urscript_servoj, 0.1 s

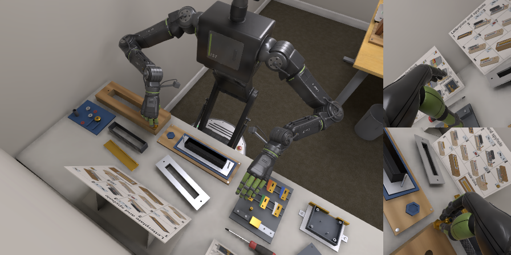R joints 50 50 -60 125 44 -74 38, 439 -143 100, 2 -5 -100, 88 47 0, 4, tips 16 36 124, 24 53 125, 6 57 125, -10 43 56, -22 42 51. L joints 2 61 -6 120 27 -42 38, 512 340 153, 50 -3 -86, -86 8 -50, 96, tips 15 12 123, 21 -106 124, 4 -106 125, -13 -107 122, -28 -104 102. Torso joints 467. Base. Camera 905 329 1007, -48 -29 -83, -54 84 3
servoj([0.8755, 0.8769, -1.0442, 2.1811, 0.7633, -1.2906, 0.6611]) # right
rq_move(245) # right
set_thumb([0.016, 0.036, 0.124]) # right
set_index([0.024, 0.053, 0.125]) # right
set_middle([0.006, 0.057, 0.125]) # right
set_ring([-0.010, 0.043, 0.056]) # right
set_little([-0.022, 0.042, 0.051]) # right
servoj([0.0274, 1.0725, -0.0965, 2.1019, 0.4787, -0.7273, 0.6588]) # left
rq_move(0) # left
set_thumb([0.015, 0.012, 0.123]) # left
set_index([0.021, -0.106, 0.124]) # left
set_middle([0.004, -0.106, 0.125]) # left
set_ring([-0.013, -0.107, 0.122]) # left
set_little([-0.028, -0.104, 0.102]) # left
set_torso([0.467])
set_base([0.000, 0.000, 0.0000])

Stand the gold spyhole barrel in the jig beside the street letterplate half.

servoj([0.8768, 0.7068, -1.1052, 2.2094, 0.6019, -1.4614, 0.8347]) # right
rq_move(255) # right
set_thumb([0.016, 0.051, 0.119]) # right
set_index([0.022, 0.048, 0.123]) # right
set_middle([0.006, 0.047, 0.120]) # right
set_little([-0.021, 0.042, 0.051]) # right
servoj([0.0254, 1.0725, -0.0954, 2.1021, 0.4788, -0.7261, 0.6590]) # left
set_base([0.000, 0.000, -0.0001])
